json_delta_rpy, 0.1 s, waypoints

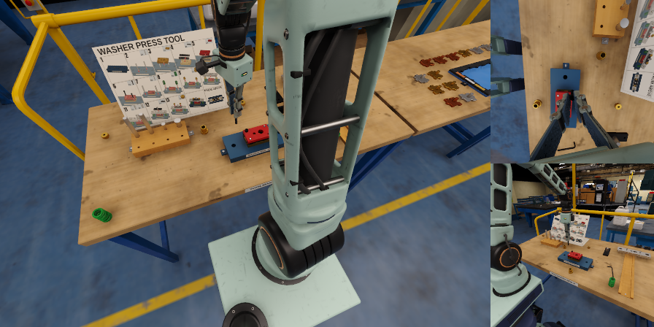R 455 -24 174, 1 0 -100, 95 32 0, 11. Base. Camera -15 112 624, 50 -18 -85, -34 -94 0

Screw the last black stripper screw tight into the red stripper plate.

{"arm": {"position": {"x": -23.8, "y": -65.8, "z": 0.0}, "rotation": {"roll": -0.1, "pitch": 0.1, "yaw": 30.5}, "grip": 0.05}, "base": {"forward": 0.3, "left": -0.2, "turn_left": 0.0}}
